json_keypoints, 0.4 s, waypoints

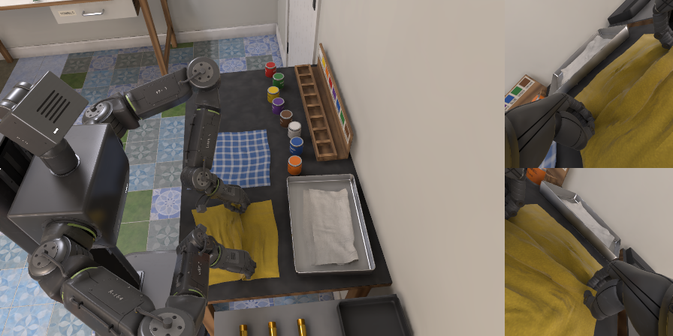R 426 -119 10, 1 0 -100, 100 5 1, 0, tips 14 43 96, 16 52 103, 3 56 102, -11 58 102, -23 60 92. L 418 71 11, 1 0 -100, -100 -5 -1, 0, tips 16 -44 96, 18 -52 104, 3 -56 102, -11 -59 102, -23 -60 92. Base. Camera 501 -534 998, -2 62 -79, 100 -3 -5
{"right": {"points": [425.1, -118.5, 130.5, 416.4, -119.1, 10.4, 436.4, -118.2, 10.6], "thumb": [14.4, 43.3, 96.0], "index": [16.4, 52.0, 103.2], "middle": [3.4, 56.3, 102.1], "ring": [-10.6, 58.3, 102.3], "little": [-23.3, 59.9, 92.2]}, "left": {"points": [416.6, 70.6, 131.3, 407.5, 70.2, 11.2, 427.5, 71.1, 11.3], "thumb": [16.2, -44.2, 96.3], "index": [18.3, -52.4, 103.8], "middle": [3.3, -55.6, 102.2], "ring": [-10.6, -58.9, 102.3], "little": [-23.4, -60.2, 91.8]}, "base": [0.0, 0.0, 0.000]}

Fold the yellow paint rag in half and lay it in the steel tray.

{"right": {"points": [425.2, -118.1, 127.1, 415.7, -118.6, 7.0, 435.6, -117.7, 7.1], "thumb": [17.4, 61.3, 86.1], "index": [16.1, 28.7, 95.1], "middle": [3.4, 45.4, 100.7], "ring": [-10.6, 48.6, 102.2], "little": [-23.4, 50.2, 92.2]}, "left": {"points": [416.9, 71.4, 127.8, 407.1, 71.0, 7.8, 427.1, 71.9, 7.8], "thumb": [17.7, -62.3, 85.7], "index": [16.7, -29.3, 95.2], "middle": [3.2, -47.7, 101.8], "ring": [-10.6, -49.4, 102.2], "little": [-23.3, -51.5, 91.8]}, "base": [-0.2, 0.3, 0.000]}
